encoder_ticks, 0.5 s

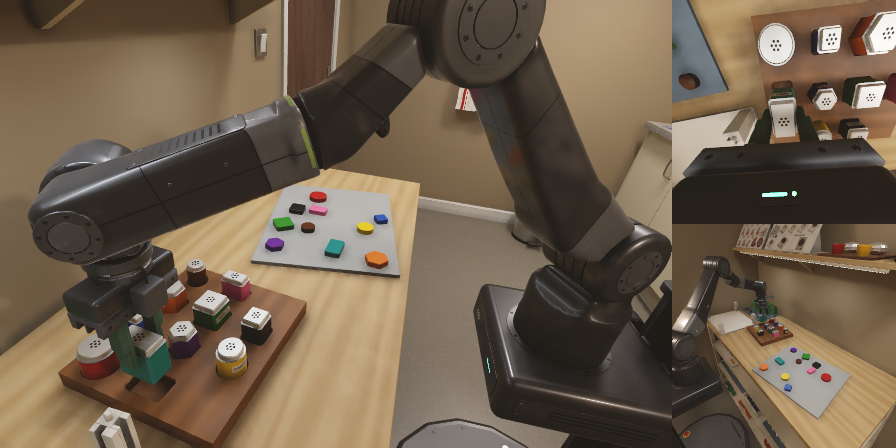R joints -28 56 53 0 71 38, 665 254 107, -1 0 -100, -16 -99 0, 33. Torso joints 499. Camera 384 537 497, 13 -86 -50, -98 -20 8
1725,2687,2656,2050,2852,2475,33,499

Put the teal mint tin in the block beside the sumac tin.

1725,2724,2673,2050,2795,2475,22,499
